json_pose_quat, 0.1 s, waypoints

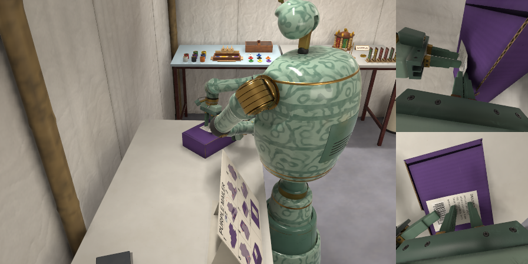R 534 27 102, -2 17 -98, 100 9 0, 27. L 467 19 98, 86 42 -29, -31 -2 -95, 0. Base. Camera -643 1020 982, 68 -53 -51, -63 -78 -3
{"right": {"position": [0.534, 0.027, 0.102], "rotation": [0.065, -0.674, -0.734, -0.058], "gripper": 0.027}, "left": {"position": [0.467, 0.019, 0.098], "rotation": [0.524, -0.655, 0.465, -0.284], "gripper": 0.000}, "base": [0.000, 0.000, 0.000]}

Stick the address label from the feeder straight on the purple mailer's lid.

{"right": {"position": [0.534, 0.027, 0.093], "rotation": [0.067, -0.675, -0.732, -0.059]}, "left": {"position": [0.467, 0.019, 0.099], "rotation": [0.523, -0.655, 0.466, -0.284]}, "base": [0.001, -0.001, -0.001]}
